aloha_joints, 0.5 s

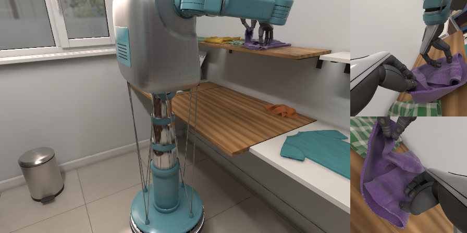R joints 82 25 -77 86 53 -76 52, 576 -93 1182, -2 0 -100, 99 14 -2, 21, tips 16 29 124, 21 65 125, 4 65 125. L joints 85 29 -76 81 82 -40 0, 602 31 1258, 24 -29 -93, -60 71 -37, 0, tips 17 -38 125, 22 -52 126, 3 -48 125. Torso joints 481. Base. Camera -444 -931 1328, 44 80 -41, 87 -49 -2
[1.490, 0.510, -1.333, 1.409, 1.439, -0.706, 0.005, 0.00, 0.017, -0.038, 0.125, 0.022, -0.052, 0.126, 0.003, -0.048, 0.125, 1.437, 0.442, -1.337, 1.499, 0.927, -1.325, 0.911, 0.22, 0.016, 0.029, 0.124, 0.021, 0.065, 0.125, 0.004, 0.065, 0.125, 0.481, 0.000, 0.000, 0.000]

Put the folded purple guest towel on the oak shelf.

[1.505, 0.499, -1.346, 1.434, 1.373, -0.710, 0.102, 0.00, 0.020, -0.079, 0.103, 0.019, -0.025, 0.112, 0.006, -0.035, 0.117, 1.469, 0.539, -1.292, 1.621, 0.954, -1.364, 0.898, 0.29, 0.015, 0.025, 0.125, 0.021, 0.069, 0.126, 0.004, 0.069, 0.126, 0.481, 0.000, 0.000, 0.000]
